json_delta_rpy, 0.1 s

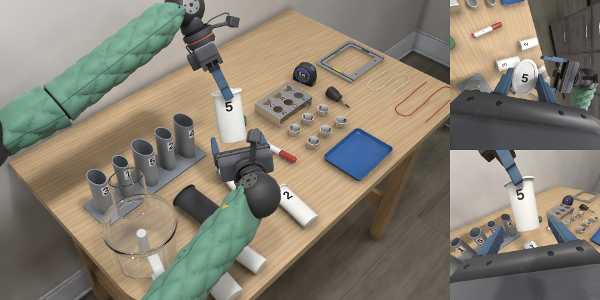R 922 -151 220, 60 77 -22, 79 -60 9, 90. L 980 -71 279, 1 -56 -83, -61 -66 44, 47. Camera 316 -646 982, 53 46 -71, 66 -75 0

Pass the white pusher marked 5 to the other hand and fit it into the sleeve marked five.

{"right": {"position": {"x": 0.3, "y": 0.0, "z": -0.3}}, "left": {"position": {"x": -8.8, "y": -1.7, "z": 11.4}, "rotation": {"roll": 0.9, "pitch": -1.4, "yaw": -3.1}, "grip": 0.33}}
